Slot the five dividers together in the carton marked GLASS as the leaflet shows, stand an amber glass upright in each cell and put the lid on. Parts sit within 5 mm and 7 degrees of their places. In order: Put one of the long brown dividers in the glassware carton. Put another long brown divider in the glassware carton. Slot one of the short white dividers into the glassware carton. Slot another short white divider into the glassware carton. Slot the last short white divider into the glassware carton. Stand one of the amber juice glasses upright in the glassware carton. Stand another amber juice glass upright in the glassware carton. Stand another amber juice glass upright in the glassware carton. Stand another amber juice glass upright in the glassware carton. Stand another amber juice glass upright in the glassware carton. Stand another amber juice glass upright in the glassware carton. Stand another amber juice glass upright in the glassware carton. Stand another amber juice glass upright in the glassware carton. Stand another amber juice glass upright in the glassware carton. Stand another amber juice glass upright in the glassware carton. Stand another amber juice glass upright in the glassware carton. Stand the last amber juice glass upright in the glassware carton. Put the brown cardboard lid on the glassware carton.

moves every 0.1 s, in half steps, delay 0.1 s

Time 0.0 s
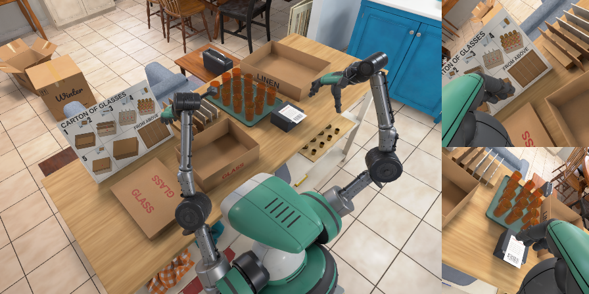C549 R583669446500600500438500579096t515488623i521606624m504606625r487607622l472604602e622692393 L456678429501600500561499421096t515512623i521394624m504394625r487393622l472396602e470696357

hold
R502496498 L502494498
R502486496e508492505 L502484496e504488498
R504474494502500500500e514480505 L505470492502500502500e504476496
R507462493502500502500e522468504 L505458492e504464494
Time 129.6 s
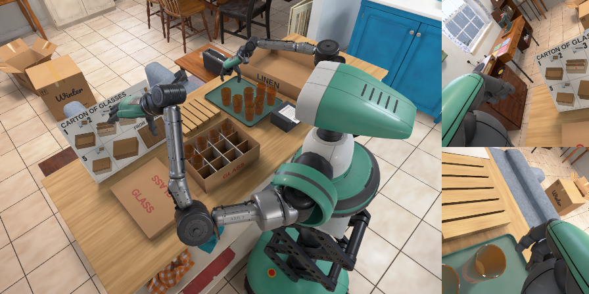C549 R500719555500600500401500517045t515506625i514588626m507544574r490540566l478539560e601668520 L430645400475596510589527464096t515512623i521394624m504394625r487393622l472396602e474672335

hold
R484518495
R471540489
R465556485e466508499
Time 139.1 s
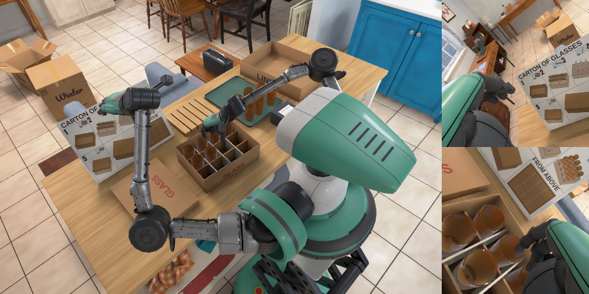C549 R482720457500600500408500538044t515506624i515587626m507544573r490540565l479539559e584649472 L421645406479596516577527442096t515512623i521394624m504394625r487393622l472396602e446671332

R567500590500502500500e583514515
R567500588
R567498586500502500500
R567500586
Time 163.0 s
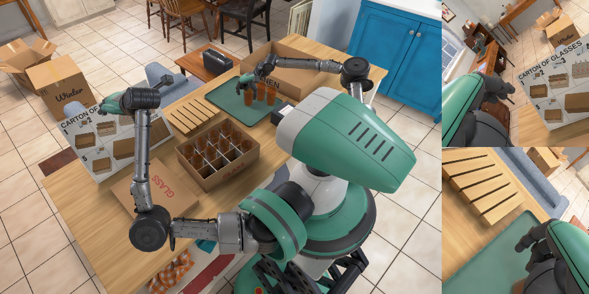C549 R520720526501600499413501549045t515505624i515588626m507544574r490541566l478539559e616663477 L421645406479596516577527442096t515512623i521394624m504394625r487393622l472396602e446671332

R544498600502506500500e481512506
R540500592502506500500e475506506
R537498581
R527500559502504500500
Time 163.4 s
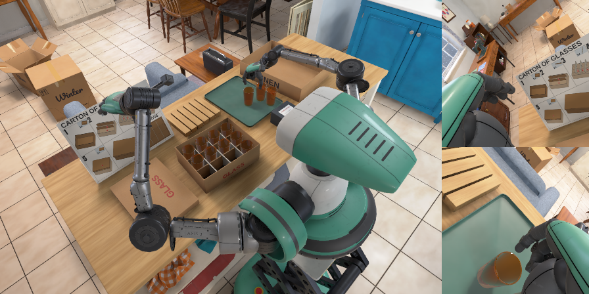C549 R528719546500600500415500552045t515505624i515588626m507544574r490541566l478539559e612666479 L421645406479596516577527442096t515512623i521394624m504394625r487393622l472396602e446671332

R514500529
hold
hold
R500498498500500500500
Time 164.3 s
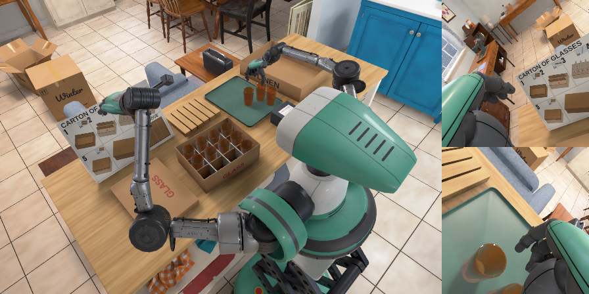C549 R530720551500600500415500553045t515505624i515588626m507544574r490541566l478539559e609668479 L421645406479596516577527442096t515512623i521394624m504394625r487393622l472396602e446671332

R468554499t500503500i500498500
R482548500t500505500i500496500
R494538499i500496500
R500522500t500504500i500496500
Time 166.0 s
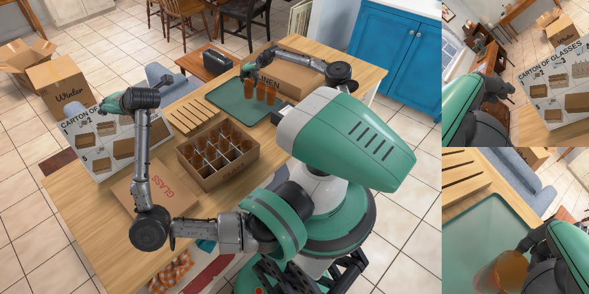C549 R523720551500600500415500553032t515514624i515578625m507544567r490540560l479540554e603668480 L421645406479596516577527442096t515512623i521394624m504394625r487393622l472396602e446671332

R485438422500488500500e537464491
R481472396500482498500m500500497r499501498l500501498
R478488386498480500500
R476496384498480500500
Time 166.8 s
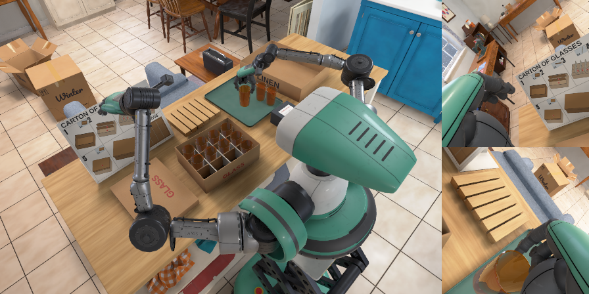C549 R515706514500600501406500535033t515514624i515578625m507545563r490542556l478542551e617659476 L421645406479596516577527442096t515512623i521394624m504394625r487393622l472396602e446672332

R474498383498482500500e502488496
R476498384498482500500e496488498
R476498384498480500500e490490499
R476498384498480500500e486486499
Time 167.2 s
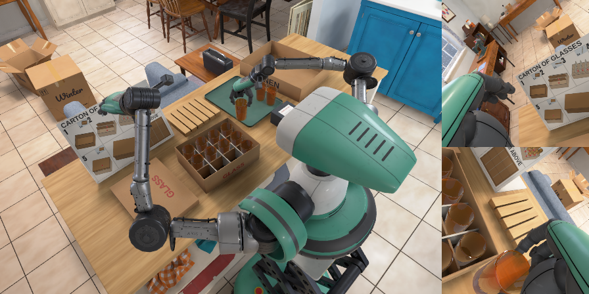C549 R510706490500600500403500524033t515514624i515578625m507545563r490543556l478542551e618657475 L421645406479596516577527442096t515512623i521394624m504394625r487393622l472396602e446671332

R476500384498482500500e478480498
R474498383498482500500e472476498
R474498383500482500500e464474497
R477498390500482500500e460476497
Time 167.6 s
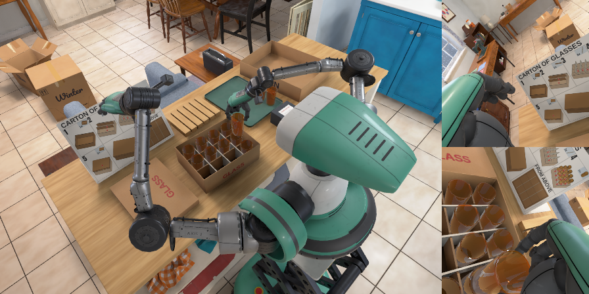C549 R505706467500600500401500511033t515514624i515578625m507545563r490543556l478542550e613653475 L421645406479596516577527442096t515512623i521394624m504394625r487393622l472396602e446671332

R480498402498484500500e462476495
R486498429498490502500
R493500465
R499498492500498500500
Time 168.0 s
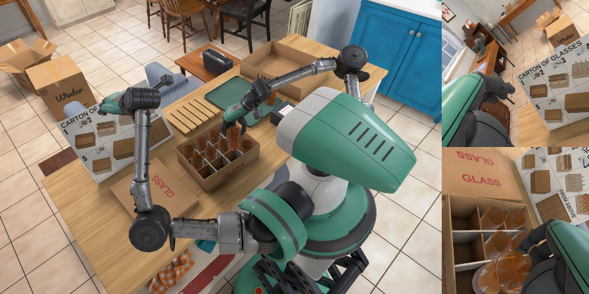C549 R501706447500600500400500500033t515514624i515578625m507545563r490543556l478542551e606648474 L421645406479596516577527442096t515512623i521394624m504394625r487393622l472396602e446671332

hold
hold
R502530500
R502564500
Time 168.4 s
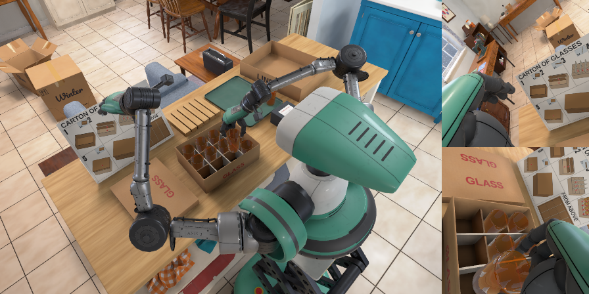C549 R501706446500600500400500499033t515514624i515578625m507545563r490543556l478542550e605648474 L421645406479596516577527442096t515512623i521394624m504394625r487393622l472396602e446671332

R502588500
R500590500e483522511
R500586500e483522511
R502574498500500502500e483524509
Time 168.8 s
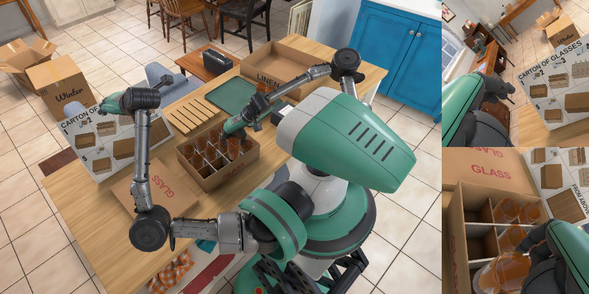C549 R501722446501600500400501499033t515514624i515578625m507545563r490543556l478542550e602653476 L421645406479596516577527442096t515512623i521394624m504394625r487393622l472396602e446671332

R502556498e487522507
R502540498t500512499i501489499
R500522500t500504500i500496500
R502508502t500499500i500501500
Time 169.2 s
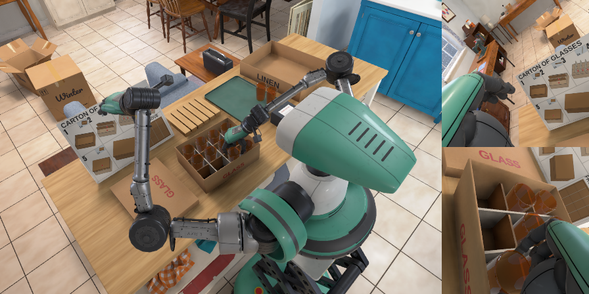C549 R501734446500600500400500499033t515514624i515578625m507545563r490543556l478542550e599657477 L421645406479596516577527442096t515512623i521394624m504394625r487393622l472396602e446672332

R502502500i500501500
Rt500498500i500502500
Rt500497500i500502500
hold
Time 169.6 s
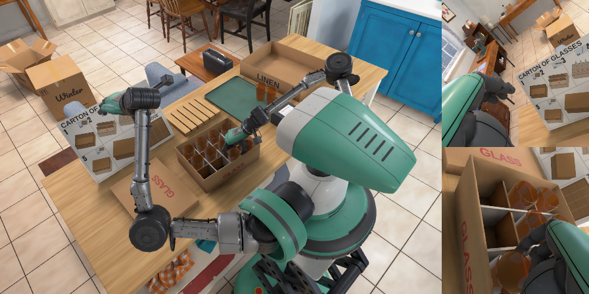C549 R501735446500600500400500499036t515512624i514581626m507545563r490543556l478542550e599658478 L421645406479596516577527442096t515512623i521394624m504394625r487393622l472396602e446672332

Rt500499500i500502500m500500501r500499501l500500501
R500486500m500499505r500498504l500498504
R500460500t500501500m500499506r500499503l501497504
R505436510t500496500i500505500m500500506r500498506l500499504
R514420527m499500506r500499504l500500502
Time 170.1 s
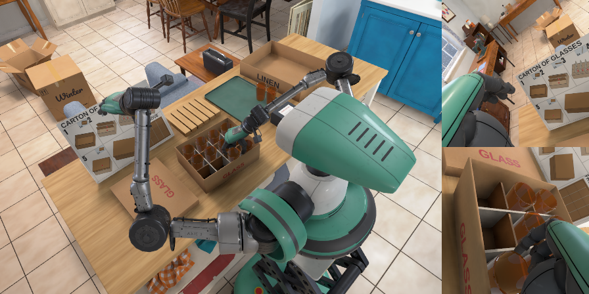C549 R501732446500600500400500499038t515510624i514583626m507544567r490542559l478540554e600657477 L421645406479596516577527442096t515512623i521394624m504394625r487393622l472396602e446672332

R530430553m499500505r500500504l500500502e561490491
R543460580500502500500r500500502
R554488597m500500502r500500502l501500502
R557500603r500500502
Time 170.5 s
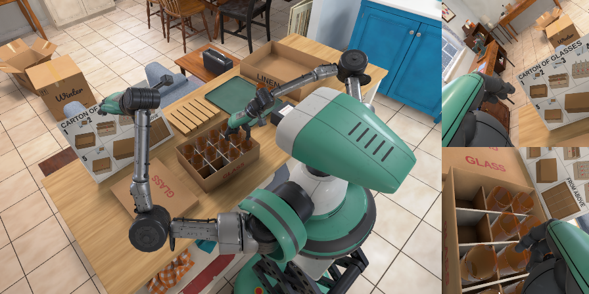C549 R506719456499600500400499500044t515506624i514588626m506544573r490541564l478539556e612655476 L421645406479596516577527442096t515512623i521394624m504394625r487393622l472396602e446671332

R557500605r500500502l500500502
R557500603500502498500e555530489
R555498603l500500501e545522488
R555498603e537520489
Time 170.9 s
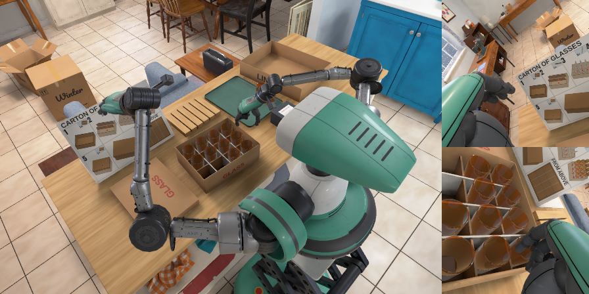C549 R518720477500600500400500501045t515506624i514588626m506544574r490541566l478539559e626664475 L421645406479596516577527442096t515512623i521394624m504394625r487393622l472396602e446672332

R555500603l501500501e527522492
R557500603e521518494
R557502603500502498500e514514495
R555498603e506508499
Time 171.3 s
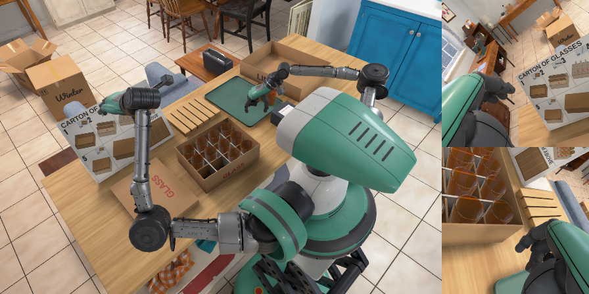C549 R529720498500600500400500501045t515506624i514588626m506544574r490541566l479539560e632668473 L421645406479596516577527442096t515512623i521394624m504394625r487393622l472396602e446672332

R555500603e498506502
R557498603502502500500e492502505
R557500603
R557498603
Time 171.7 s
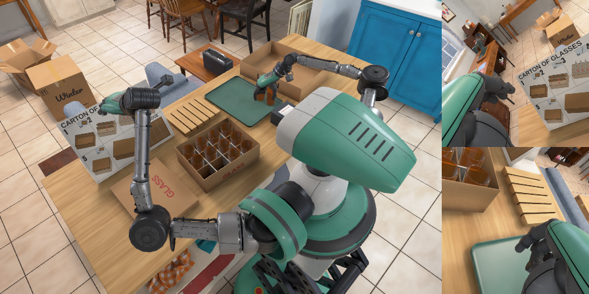C549 R541719519500600500400500502045t515506624i514588626m506544574r490541566l479539560e632669473 L421645406479596516577527442096t515512623i521394624m504394625r487393622l472396602e446671332

R555500603
R555500603
R552500597500502498500
R549500588e428500522
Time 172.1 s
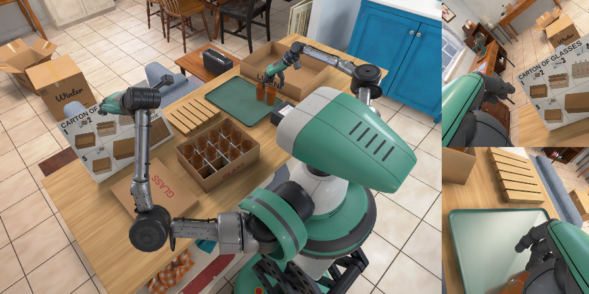C549 R552719540500600500400500503045t515506624i514588626m506544574r490541566l479539560e625670476 L421645406479596516577527442096t515512623i521394624m504394625r487393622l472396602e446671332

R535498563
R517496534
R505498508
hold
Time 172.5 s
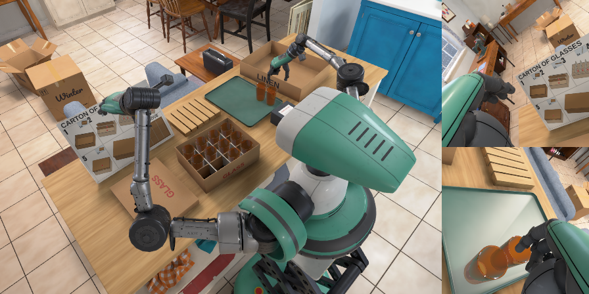C549 R559719553500600499400500503045t515506624i514588626m506544574r490541566l479539560e614671479 L421645407479596516577527442096t515512623i521394624m504394625r487393622l472396602e446671332

hold
R485520493502498500500
R471542485502494500500
R465556483500492500500
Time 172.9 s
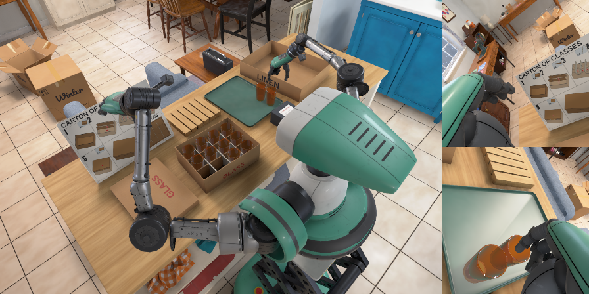C549 R558720553500600500400500503045t515506624i514588626m506544574r490541566l479539560e614671479 L421645406479596516577527442096t515512623i521394624m504394625r487393622l472396602e446671332

R471556485500494500500t500503500i500498500
R483550490t500505500i500496500
R494540496t500505500
R500522500t500505500i500496500
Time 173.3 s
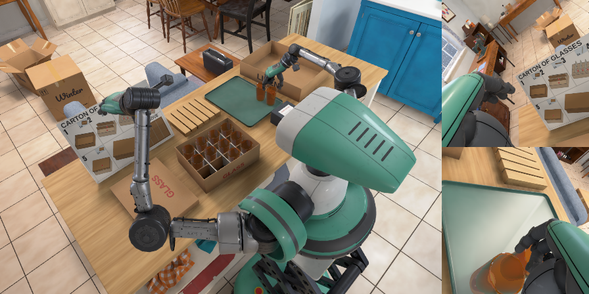C549 R552732550501600500400501499041t515508624i514586626m506544574r490541566l479539560e613675480 L421645406479596516577527442096t515512623i521394624m504394625r487393622l472396602e446671332

Rt500504500i500496500
Rt500503500i500495500
Rt500503500i500495500
Rt500499500i500499500
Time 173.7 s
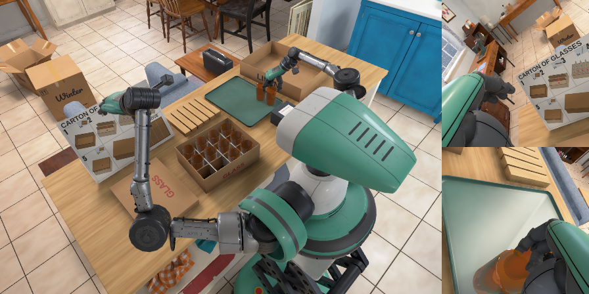C549 R552735550500600500400500499034t515513624i514580626m506544574r490541566l479539560e613676480 L421645406479596516577527442096t515512623i521394624m504394625r487393622l472396602e446671332

Rt501504500i501495500m500500499r500500499l500500499
Rt501510499i501490499m500500497r500500497l500500497
R500490498t501515498i502486498
R500478498m500500497r500500497l501500497
R500456500t501516498i502485498m500500497r500500497e500482500
R500434500i501485498m500500497l501500498e498468498
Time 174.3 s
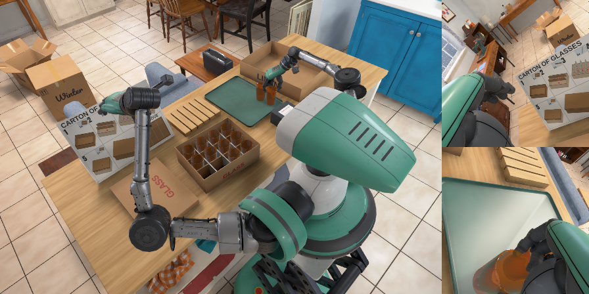C549 R552733550500600500400500499032t515514624i515578625m506544571r490541563l479539557e613676480 L421645407479596516577527442096t515512623i521394624m504394625r487393622l472396602e446671332

R498410498m500500497r500500497l500500498
R497396494m500500497l500500498
R486404477m500500497r500500497l500500498
R468424449
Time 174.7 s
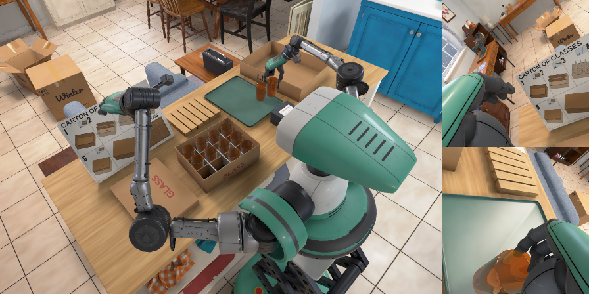C549 R552717550500600500400500499032t515514624i515578626m506544567r491540560l479540554e613669479 L421645406479596516577527442096t515512623i521394624m504394625r487393622l472396602e446671332

R456454422498502500500m501500497r499501498l500501498
R450478409e554488481
R446494403500504500500e546492484
R444500403500504502500m500501499r500501499l500501499e535494487
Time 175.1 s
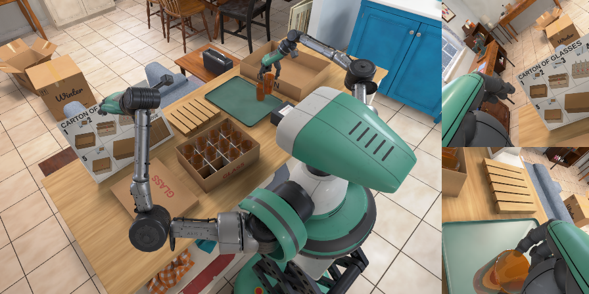C549 R545706536501600500400501500032t515514624i515578626m507544564r490541557l479540552e622665476 L421645406479596516577527442096t515512623i521394624m504394625r487393622l472396602e446671332

R444498403500504502500e527494488
R444498403e513490493
R444498401498502500500r500502499
R444500403498504500500
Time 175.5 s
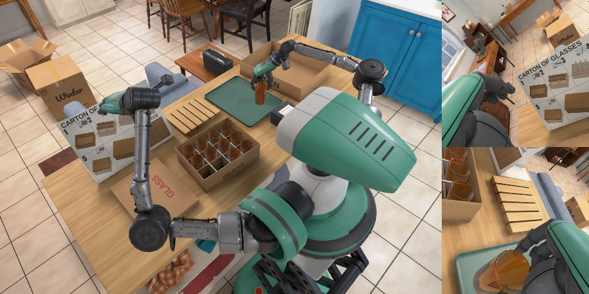C549 R533706517500600501400500503032t515514624i515578626m507545563r490542556l478541551e628663474 L421645406479596516577527442096t515512623i521394624m504394625r487393622l472396602e446671332

R444498403
R444498403500504502500
R444498403e478472500
R444498403500504500500
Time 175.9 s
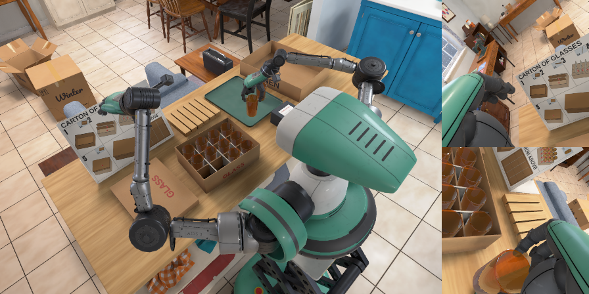C549 R522706497500600500400500505032t515514624i515578625m507545563r490543556l478541551e626661474 L421645406479596516577527442096t515512623i521394624m504394625r487393622l472396602e446671332

R444498403
R444498403498502500500
R444498403498504502500e450460498
R446498403
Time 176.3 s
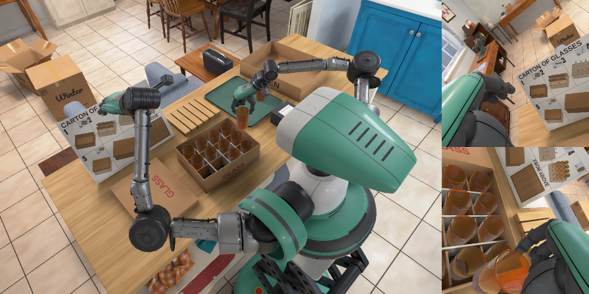C549 R511706477501600500400501507032t515514624i515578625m507545563r490543556l478541551e619654474 L421645406479596516577527442096t515512623i521394624m504394625r487393622l472396602e446671332

R446498403500504500500
R444498403e429456488
R444500403500504500500e423454481
R444498403e422456475
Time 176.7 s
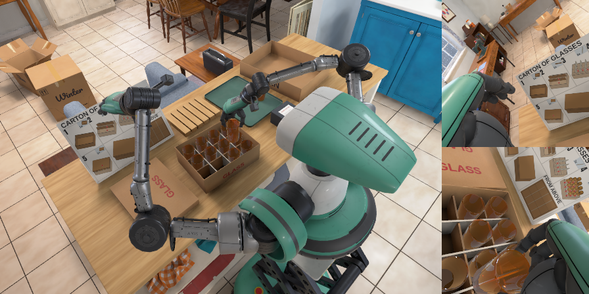C549 R500706458501600500400501510032t515514624i515578626m507545563r490543556l478541551e606645472 L421645406479596516577527442096t515512623i521394624m504394625r487393622l472396602e446671332

R448498409500504502500e424462471
R453498420e430470472
R467498441e450480478
R484498471
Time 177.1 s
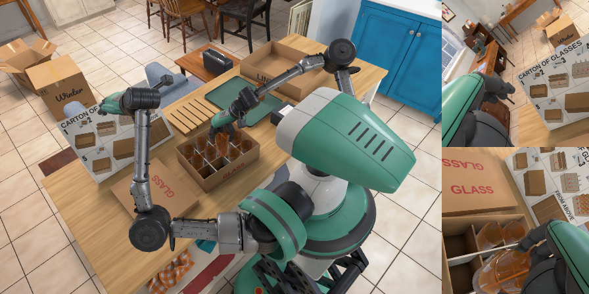C549 R489706439500600500401500512032t515514624i515578626m507545563r490543556l478541551e590638467 L421645406479596516577527442096t515512623i521394624m504394625r487393622l472396602e446671332

hold
R502498502
R502498500
R500502498
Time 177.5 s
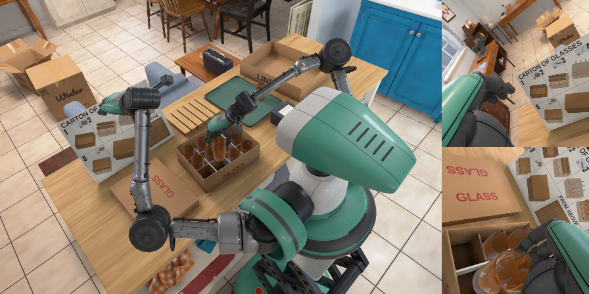C549 R487706436500600500401500512032t515514624i515578626m507545563r490543556l478541551e587636465 L421645406479596516577527442096t515512623i521394624m504394625r487393622l472396602e446671332

R500516498500490500500
R502534500500480500500
R504554502500482500500
R502566502
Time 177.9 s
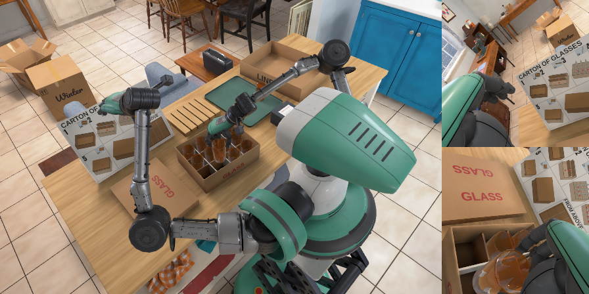C549 R487710435500600500400500506032t515514624i515578626m507545563r490543556l478541551e587639467 L421645406479596516577527442096t515512623i521394624m504394625r487393622l472396602e446671332

R502576500e475520506
R502578498e474518504
R502570496e476518504
R500556498e478522504
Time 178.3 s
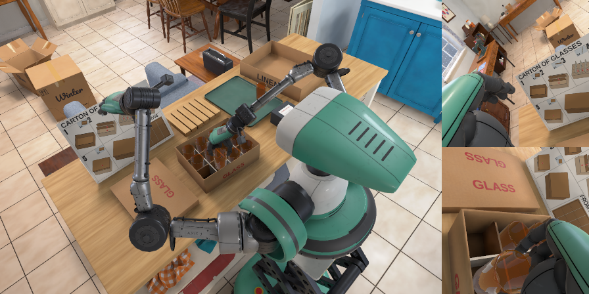C549 R487724436500600500400500502032t515514624i515578626m507545563r490543556l478541551e583643469 L421645406479596516577527442096t515512623i521394624m504394625r487393622l472396602e446671332

R500542500e484520505
R502532502t502512499i501489499e490518505
R500518500t500504500i500496500e494510503
Rt500499500i500501500e496506502
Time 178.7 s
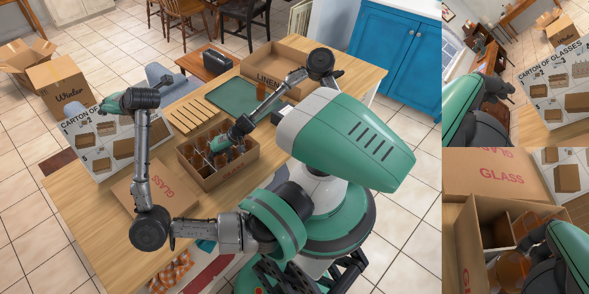C549 R487734436500600500400500502032t515514624i515579626m507545563r490543556l478541551e579647470 L421645406479596516577527442096t515512623i521394624m504394625r487393622l472396602e446671332

R502502498t500499500i500501500
Rt500498500i500502500
Rt500497500i500502500
hold
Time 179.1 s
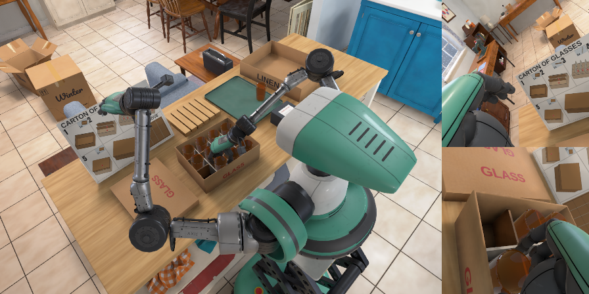C549 R487735435500600500400500502035t515513624i515581626m507545563r490543556l478541551e579648470 L421645406479596516577527442096t515512623i521394624m504394625r487393622l472396602e446671332

hold
R500474500m500499505r500498504l500500503
R500450502t500498500i500503500m500499506r500499503l500499503
R505426514500502500500t500495500i500506500m500500506r500498506l501498506e535464491
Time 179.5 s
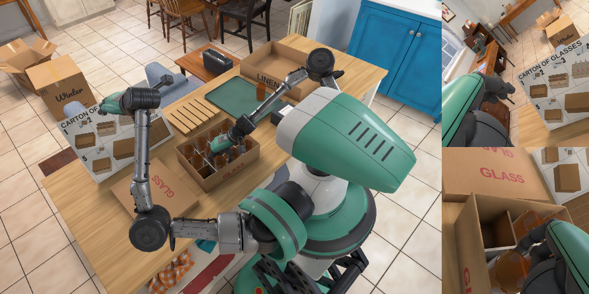C549 R487732436500600500400500502038t515510624i515582626m507544565r490542558l478541552e579648470 L421645406479596516577527442096t515512623i521394624m504394625r487393622l472396602e446671332

R515424531500506500500i500505500m499500506r500499504l500499504
R531442559500512500500m499500505r500500504l500500503
R543472582500518498500r500500502l500500502
R548492596500522498500m500500502r500500502
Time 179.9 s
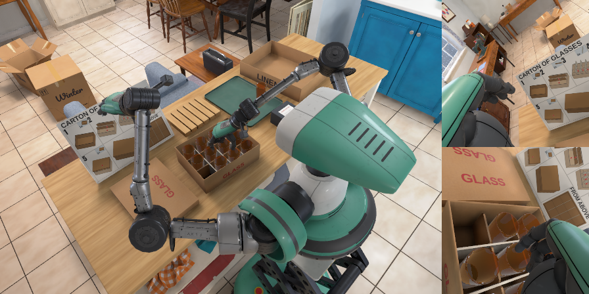C549 R491720444500600500400500508045t515506624i515588626m506544573r490541563l478540557e589642470 L421645406479596516577527442096t515512623i521394624m504394625r487393622l472396602e446671332

R550500601500524500500r500500502e574536522
R550500599500522500500r500500502l500500501e574548522
R550500599500522498500r500499501e571550518
R550498599500522498500r500499501e563540509
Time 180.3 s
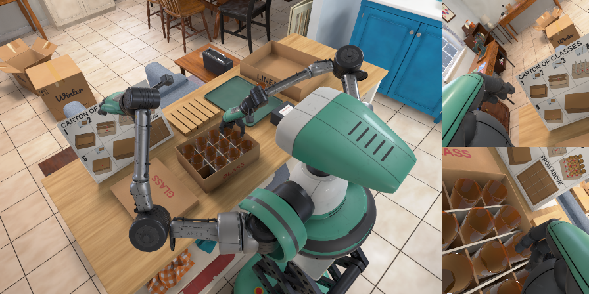C549 R501719464500600500403500524045t515505624i515588626m506544574r490541565l478540559e604649474 L421645406479596516577527442096t515512623i521394624m504394625r487393622l472396602e446671332

R550500599500522500500e558546507
R550500599502522500500
R550502599502522498500
R548500600500522498500
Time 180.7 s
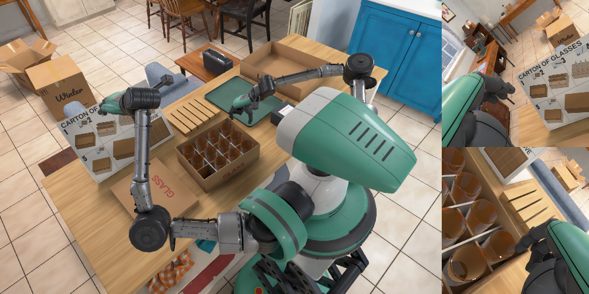C549 R511719484500600500408500538045t515505624i515588626m506544574r490540566l478540559e617658476 L421645406479596516577527442096t515512623i521394624m504394625r487393622l472396602e446671332

R548500598500522500500
R548500598502522500500
R550498599502522500500
R550498599500522498500
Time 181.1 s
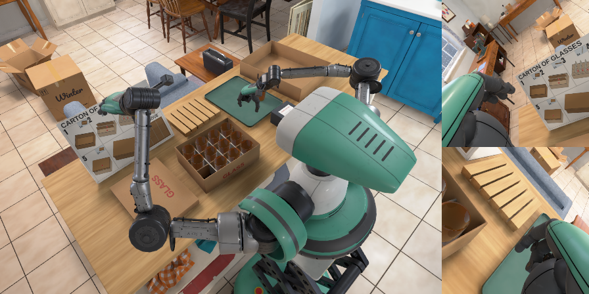C549 R521720504500600500415500552045t515505624i515588626m506544574r490540566l478540559e624663475 L421645406479596516577527442096t515512623i521394624m504394625r487393622l472396602e446671332

R550500599500522500500
R548500598502522500500
R550500599502522500500
R550498599502522498500
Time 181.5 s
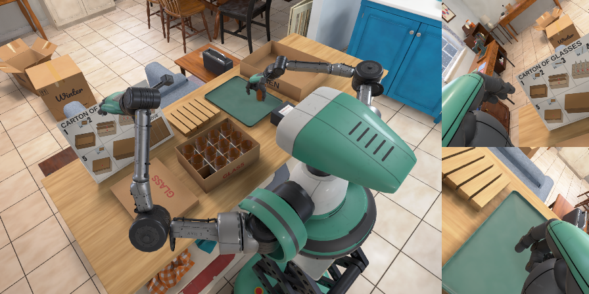C549 R531720525500600500424500565045t515505624i515588626m506544574r490540566l478540559e627666475 L421645406479596516577527442096t515512623i521394624m504394625r487393622l472396602e446671332

R550498599500522500500
R548498598502522500500
R548500598502522500500e475496508
R545500590502520498500
